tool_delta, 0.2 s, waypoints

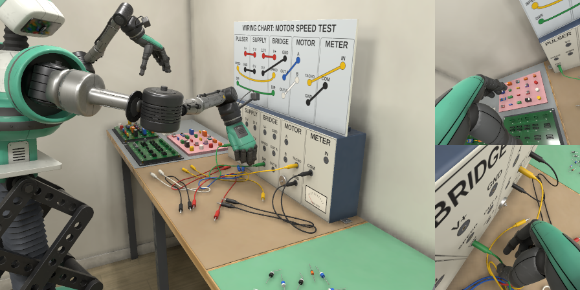R 93 423 1138, 6 91 41, 47 34 -82, 8, tips 15 31 124, 15 63 125, 6 44 74, -10 40 66, -22 40 59. L -228 157 1366, 0 100 0, -70 0 -71, 96, tips 15 12 123, 21 -106 124, 4 -106 125, -13 -107 122, -28 -104 102. Base. Camera 510, 0 31 95, 100 1 0

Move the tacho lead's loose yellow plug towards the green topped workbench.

R460508476496488476501t500500500i500501500m500500500r500500499l501500501 L500501499500500500500 B500500500
